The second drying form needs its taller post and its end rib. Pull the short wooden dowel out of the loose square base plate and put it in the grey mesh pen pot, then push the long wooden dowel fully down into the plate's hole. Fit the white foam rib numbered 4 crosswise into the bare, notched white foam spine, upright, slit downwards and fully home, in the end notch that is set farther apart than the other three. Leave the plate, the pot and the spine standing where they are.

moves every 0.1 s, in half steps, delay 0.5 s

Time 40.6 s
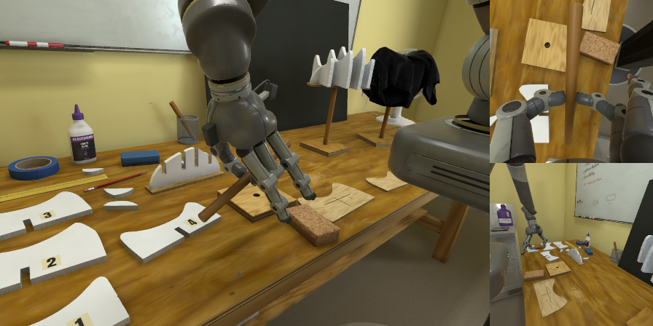C522 R504557372524591532574504433014t500479657i530607671m500516659r470600673e551421370

R521480579535490473500
R520480581534490475500
R519482578533490477500
R515498560527492480500
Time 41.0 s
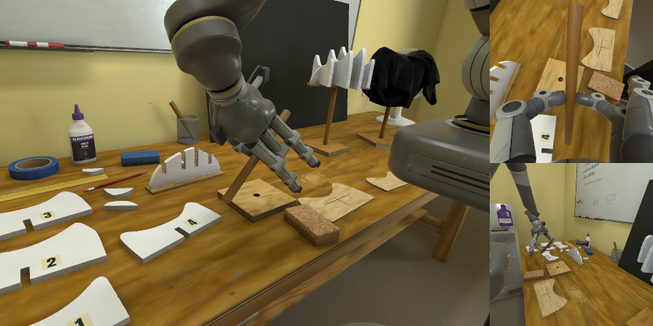C522 R508552390536576554580505440014t500479657i530607671m500516659r470600673e546425367

R510514537518494487500
R506530519510496494500
R502538508504498497500
R501526503
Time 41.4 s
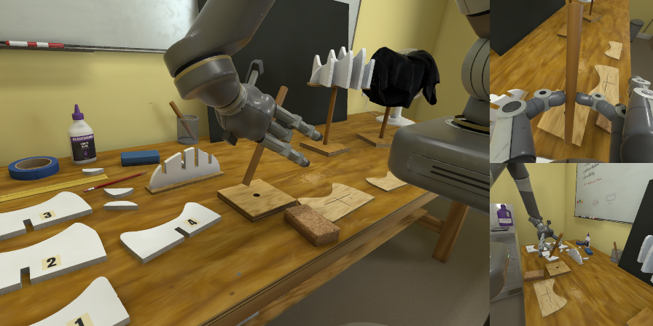C522 R513546410545550574585502448014t500479657i530607671m500516659r470600673e539432363

R500510500
hold
hold
R501506498
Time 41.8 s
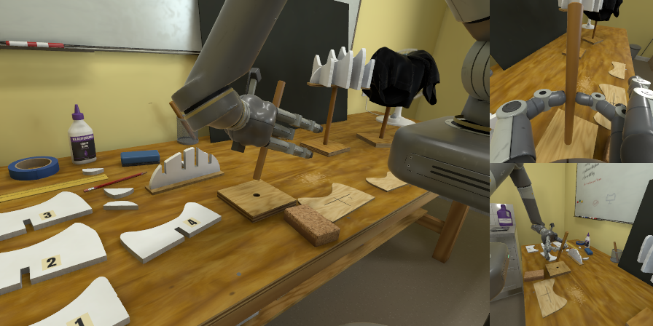C522 R515550417545538581587500451014t500479657i530607671m500516659r470600673e533439362

R503514499
R502520501
R500522500
R500518500
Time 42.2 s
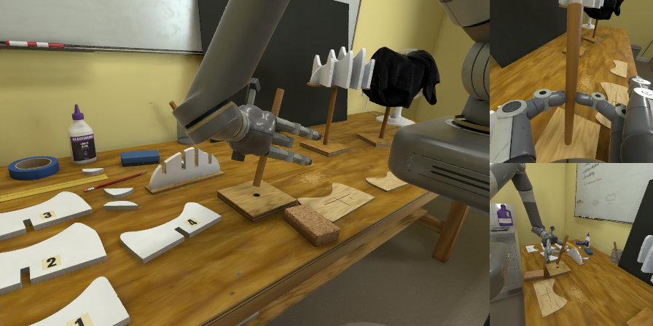C522 R515552417545537581587500451014t500479657i530607671m500516659r470600673e532440362

R500512500
R500508500
R500504500
R503500504
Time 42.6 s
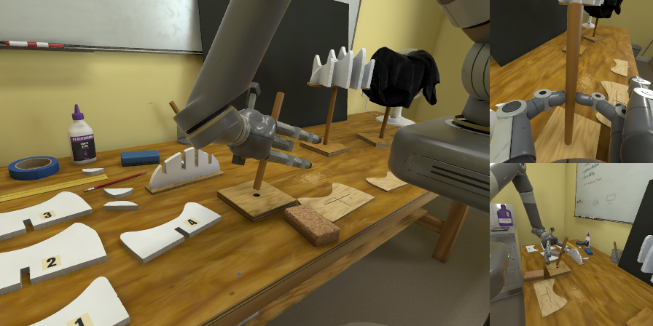C522 R516555417545537581587500451014t500479657i530607671m500516659r470600673e530442362

R503500506501500498500
R498498499507500495500
R493496487515500492500
R492496482519500490500
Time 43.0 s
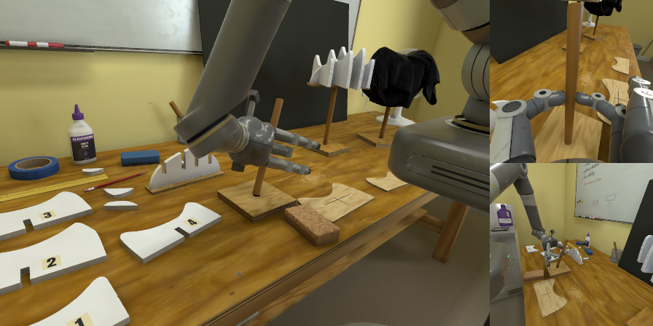C522 R515558417546537581587500451014t500479657i530607671m500516659r470600673e529444362

R490496481522500489500
R488498480523500487500
R489500478523500487500
R489502478522498489500
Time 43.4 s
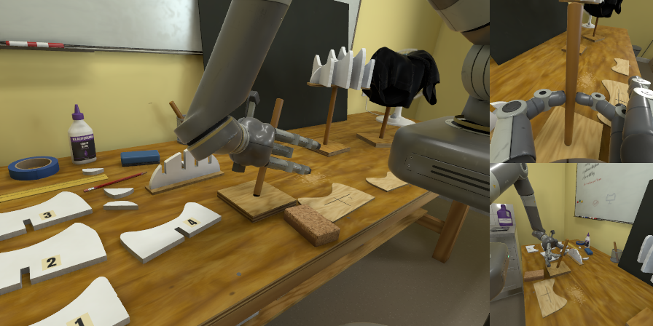C522 R516558418546535582587500451014t500479657i530607671m500516659r470600673e528446361

R490502481519498490500
R492506485516500491500
R494508490513500493500
hold
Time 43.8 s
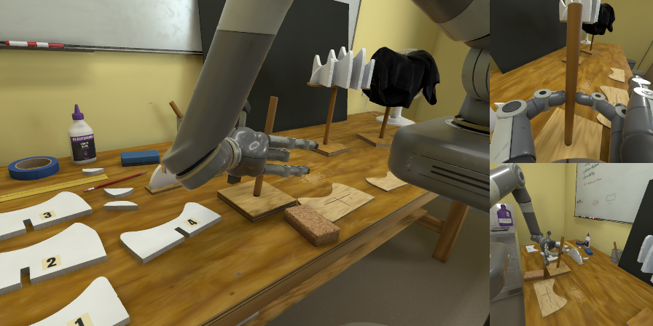C522 R513557413549516586587500451014t500479657i530607671m500516659r470600673e522459350

R501500498503500499500
hold
hold
R500504500
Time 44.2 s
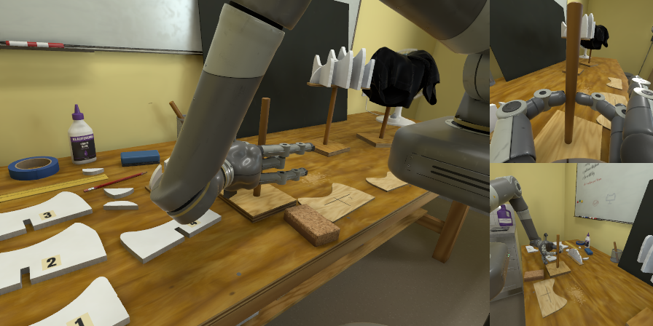C522 R511557409549502587587500451014t500479657i530607671m500516659r470600673e520467343

R500510500
R500512500
R500510500
R500508500
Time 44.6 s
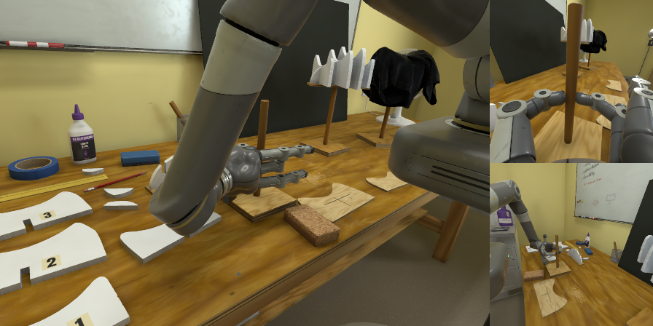C522 R511558408549498587587500451014t500479657i530607671m500516659r470600673e519470342

R500506500
R500504500
hold
hold
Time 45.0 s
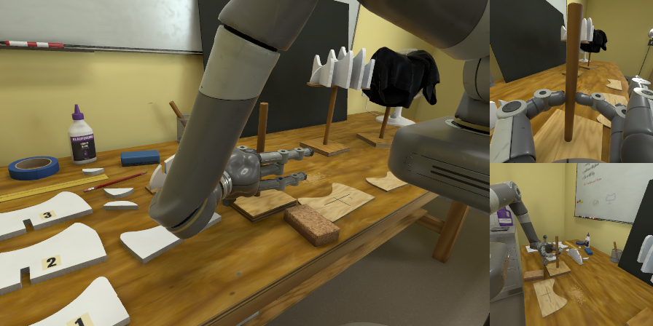C522 R511560408549498587587500451014t500479657i530607671m500516659r470600673e519472342

Rm500497499
Rt500501500m500499500
Rt500499500m500501500
Rt500498500m500502500
